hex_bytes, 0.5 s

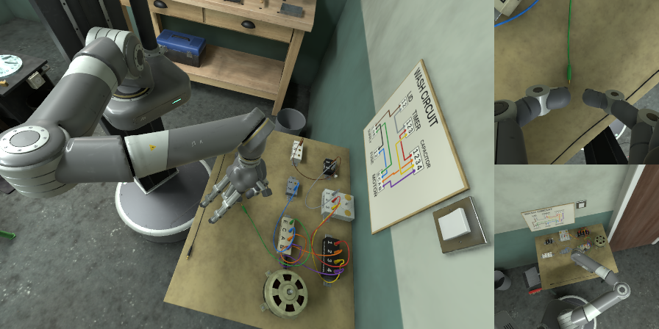R 61 669 299, 2 98 -19, -87 -8 -48, 13, tips 0 -19 158, 30 122 159, 0 17 160, -30 124 157. Base. Camera 760, 9 84 54, 99 -11 0

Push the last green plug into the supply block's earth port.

86C781BA37BB7EC7ADE95800800800800800800800800800800800800800800800
